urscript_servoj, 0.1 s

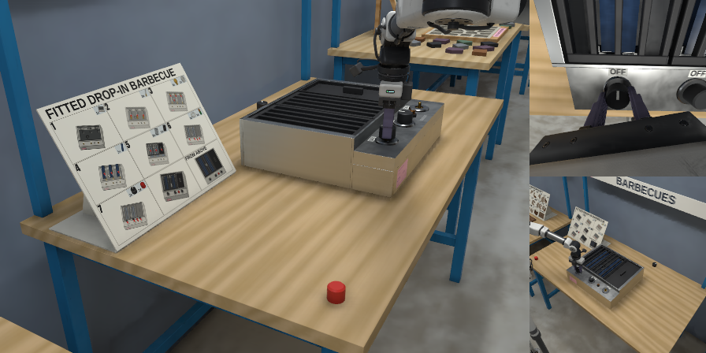R joints -57 103 104 126 88 71 -80, 627 -23 129, 1 0 -100, 23 -97 0, 36. Torso joints 670. Base. Camera 312 1115 543, 45 -79 -42, -87 -49 -2
servoj([-1.0010, 1.8038, 1.8073, 2.2077, 1.5279, 1.2409, -1.4048])
rq_move(171)
set_torso([0.670])
set_base([0.000, 0.000, 0.0000])

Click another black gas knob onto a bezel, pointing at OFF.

servoj([-0.9953, 1.7944, 1.8245, 2.2041, 1.5448, 1.2323, -1.4100])
rq_move(193)
set_base([0.000, 0.000, 0.0001])
